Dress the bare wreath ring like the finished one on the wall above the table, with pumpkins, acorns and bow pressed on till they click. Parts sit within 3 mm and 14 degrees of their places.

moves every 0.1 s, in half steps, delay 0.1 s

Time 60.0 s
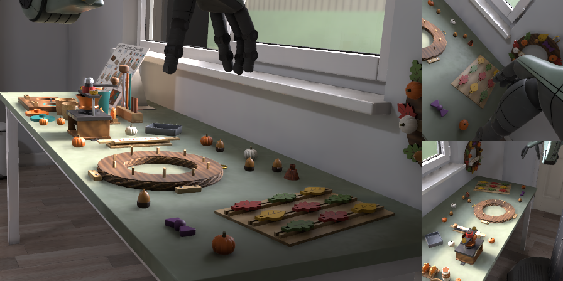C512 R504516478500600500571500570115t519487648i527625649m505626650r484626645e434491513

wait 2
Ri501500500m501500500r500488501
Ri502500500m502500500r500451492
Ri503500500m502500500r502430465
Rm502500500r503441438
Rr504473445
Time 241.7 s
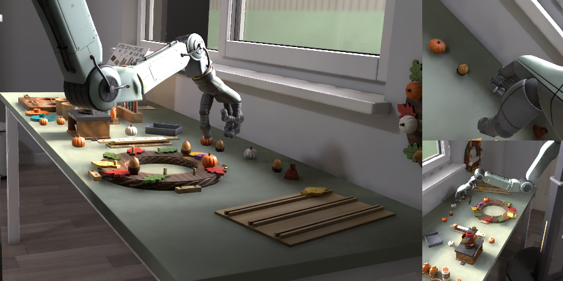C512 R523575641503600494576502565057t519518649i531594650m508594650r487548580e448536557

R609500453502458496500
R603500439500458496500
R596500430500458498500
R588500420500458498500
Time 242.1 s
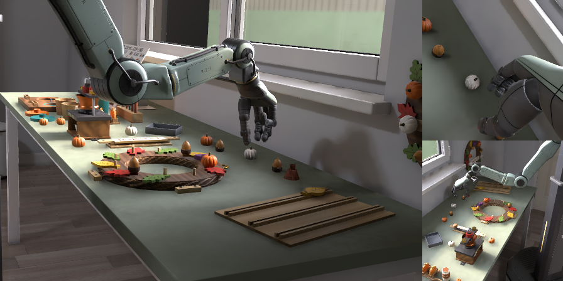C512 R546575628506600495551501586057t519518649i531594650m508594650r487548580e463532553

R580500408500458496500
R571500398500460496500
R563500394498462496500
R555500391498464496500
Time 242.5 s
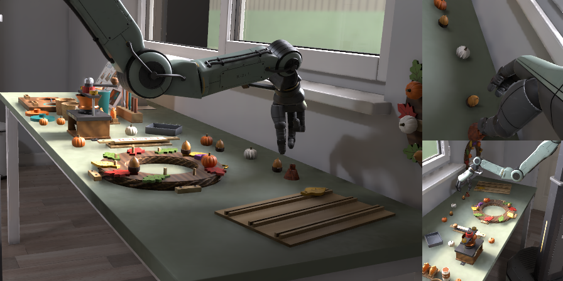C512 R563575607510599498521500598057t519518649i531594650m508594650r487548580e476526545

R547498385500464498500
R537498381500466498500
R531500381498468498500
R525500381498468498500
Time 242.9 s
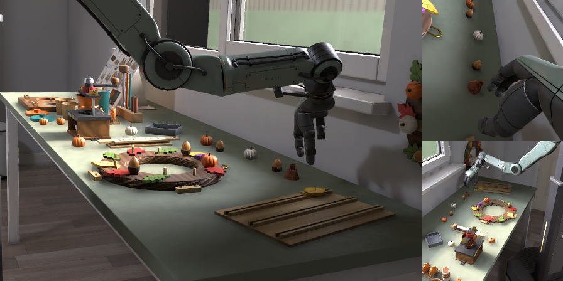C512 R572575580513599501495500600057t519518649i531594650m508594650r487548580e487520534

R519500381500470498500
R511508400498476500500
R506516428498484500500
R503512462498490500500
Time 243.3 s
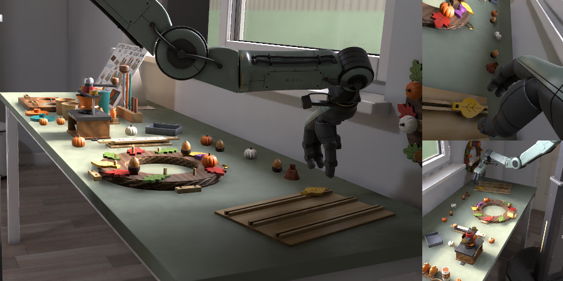C512 R575577559513599504476499597057t519518649i531594650m508594650r487548580e494514524

hold
R500500502
hold
Rt500501500i500498500m500499500
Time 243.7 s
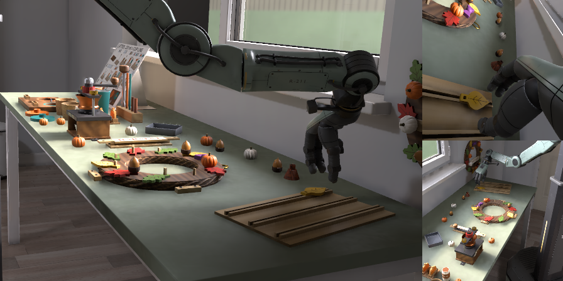C512 R575578557513599503474500597057t519518649i531594650m508594650r487548580e495513524

R490508508i500499500
R480518518500502498500t500506499i499497499m500497499r500500499
R480526518t500502500i500497500m500498500r500500501
R488528510t500503500i500498500r500501500
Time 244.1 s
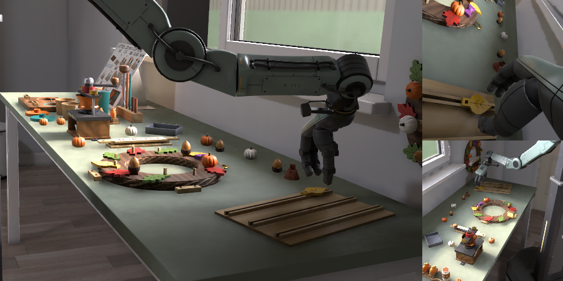C512 R572581560514599503475500597050t520522648i531591650m508592649r487548579e491517525

R496526504t500507500i500496500m500496500r500500498
R498526500t500499500i500499500m501500500r500500499
R500522500t500498500m500499500r500500501
R500520500i500502500m500501500
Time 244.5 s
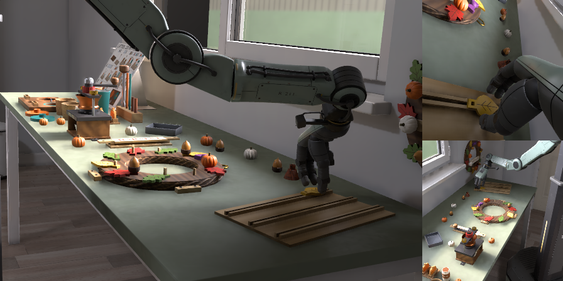C512 R571587560514599503475500597048t519523649i531589650m509590650r487548579e491517525

R500512500t500499500i500501500r500500501
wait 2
Rt500501500i500499500m500499500
Rt500505500i500496500m500496500
Rt500508500i500492500m500492500
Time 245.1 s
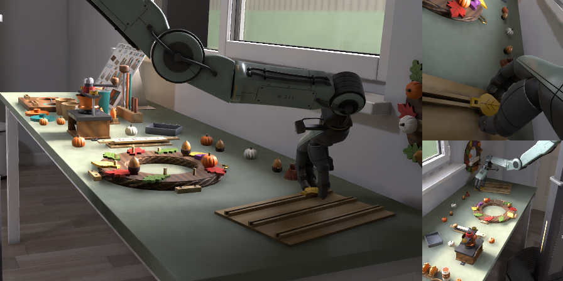C512 R571589561514599503475500597048t519522649i531589650m508590650r487549580e491517525

Rt500510500i500490500m500490500
Rt500503500i500497500m500497500
Rt501506499m500499499r500500498
Rt501512497i499497499m500497498r500500496
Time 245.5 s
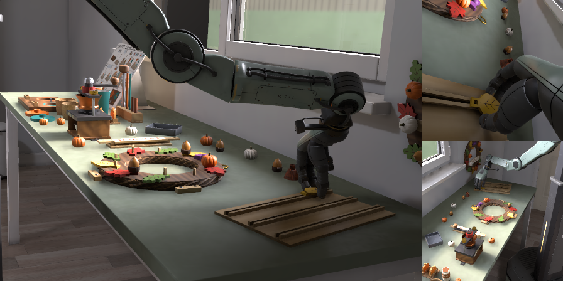C512 R571588561514599503475500597039t519526649i531584650m508584650r487549580e491517525

Rt501515496i499495498m500495497
Ri499494498r500500496
Rt501515497i499491498m499491498r500500497
Rr500500497
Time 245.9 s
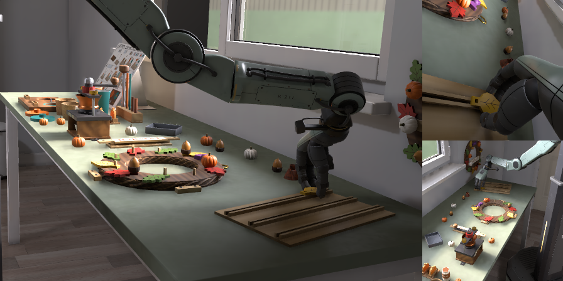C512 R571589560514599503475500597038t520529648i531585650m508585649r487549575e491517525

Rr500501497
Rr500501497
hold
R500480500t501516497m500493498r500501497
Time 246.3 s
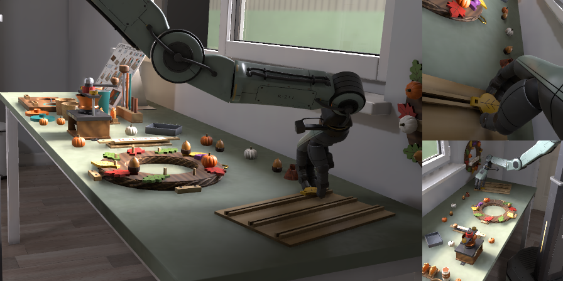C512 R571589561514599503475500597037t520528648i531584650m508584650r487550571e491517525

R498454500500502500500
R490450502500510500500
R478464503500520502500r500501498
R472470503500526502500
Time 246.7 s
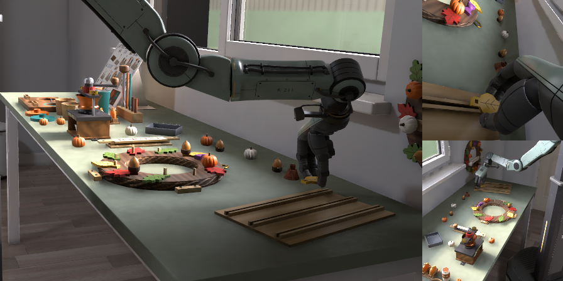C512 R570580561514599502481500598037t520528649i531584650m508584650r487551569e486522525

R468472505500530500500
R460484507500536500500
R452496507500544500500
R446502507500550500500
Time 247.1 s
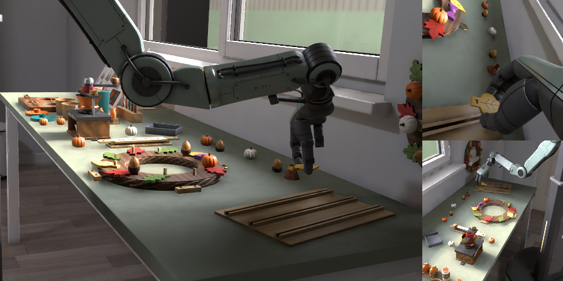C512 R562575562514599499506500600037t520528649i531584650m508584650r487551567e470533525

R440502508500556500500
R436500510500560500500
R434500510500560500500
R436500510500560500500
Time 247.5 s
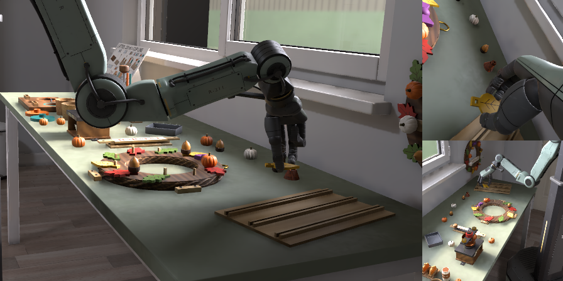C512 R548575563512599493549500587037t520528649i531584650m508584650r487551567e447543526

R438502510500560500500
R440502510500558500500
R442502507500556500500
R442500507500556502500
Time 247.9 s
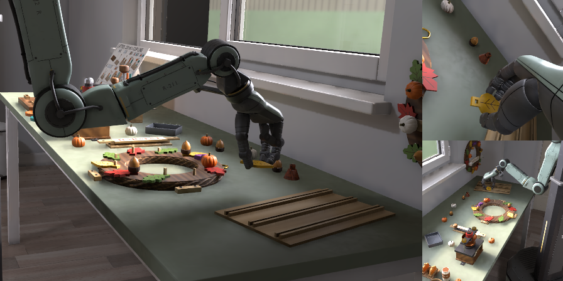C512 R534575565508599488582500557037t520528649i531584650m508584650r487551567e429547525

R442500509500556502500
R442500507500556500500
R440502508500558500500
R440502508500560500500
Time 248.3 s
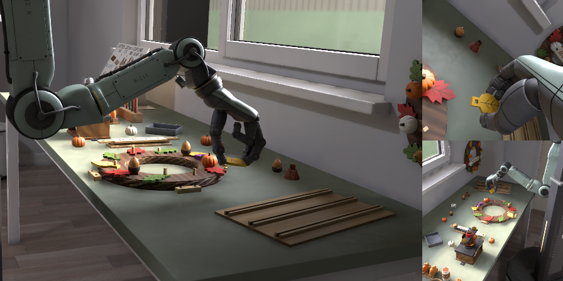C512 R521575566503599486599499516037t520528649i531584650m508584650r487551567e421547523

R438502508498562502500
R436500510498562502500
R438502510500560502500
R450510505500550504500
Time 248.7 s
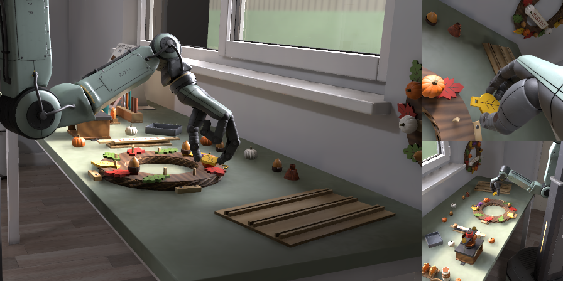C512 R507575568497599487595498469037t520528649i531584650m508584650r487551567e421547524

R464516503500534504500
R482512502498518504500
R496506502
R500502502500500502500
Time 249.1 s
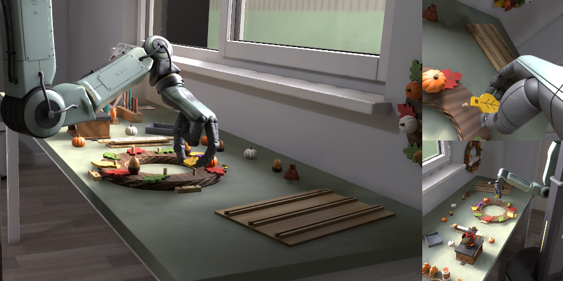C512 R500577568494599488586499449037t520528649i531584650m508584650r487551567e422547526

hold
hold
R502508504
R504516506500498502500
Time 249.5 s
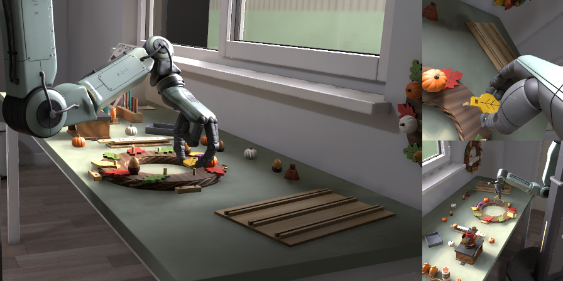C512 R500578569493599488586500449037t520528649i531584650m508584650r487551567e422547526

R502518506t500516497
R500514502
R500510500
R500510500
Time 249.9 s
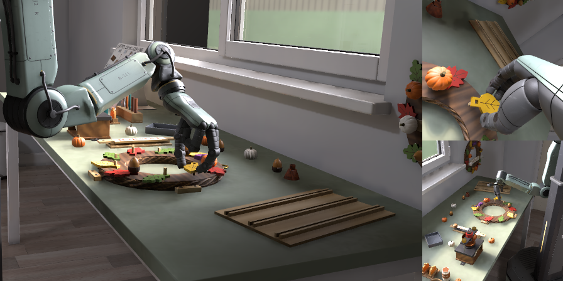C512 R500582570492599488586500450037t519528649i531584650m508584650r487551567e422547526

R500510500502500500500
R500510500
hold
Rt502513497i499492499m500494499
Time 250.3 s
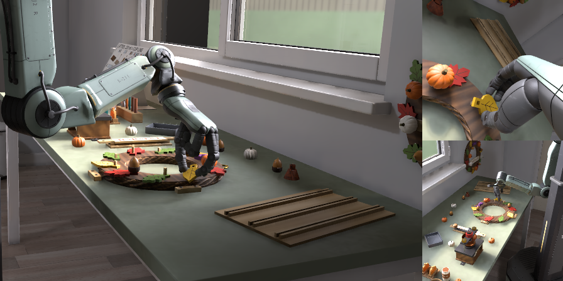C512 R501583570492599488586501450026t518535648i531581649m508580648r487551567e422547525

Rm500495499
hold
hold
R500504500t502507499i500495499m500497500r500499503
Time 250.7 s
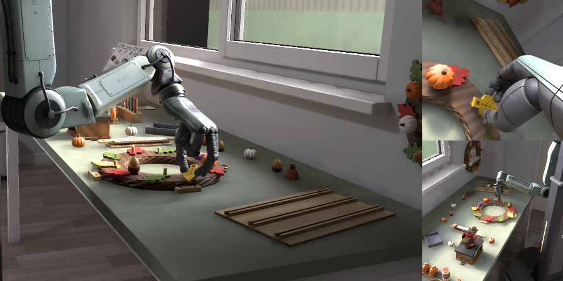C512 R501583570492599488586501450026t518535648i530581650m508579649r487551567e422547525

R500508500t501501500i500498500m500500501r500498506
R498510500t501497501i501500500m501502501r500496509
R498512502t501496501i499500500r500497508
Rt501495501i500499500m501503501r500500507
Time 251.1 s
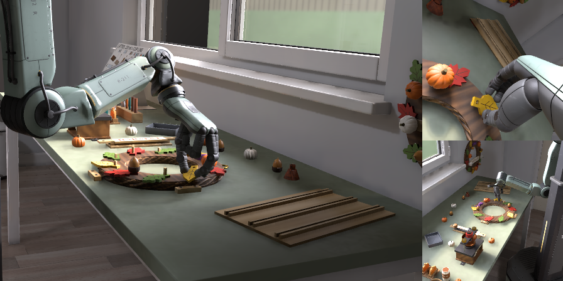C512 R501584570493599489586501450027t518535648i531582650m508580649r487547576e422547525

R498510500t501495501m500502501
Rt502495501r500501502
hold
Rt503494501i499500500m500501500
R500502500t503491500i499504499m500504499
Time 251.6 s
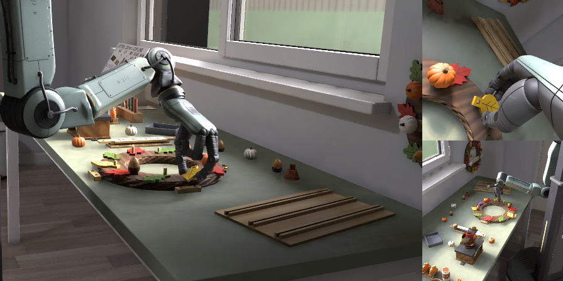C512 R501585570492599489586501450032t518531649i531581650m508583650r487548580e422547525

R500498500t503487500i499509499m500508499
Rt502486500i500512499m500509500
Rt499495500i500507500m500505500
Rt499501500
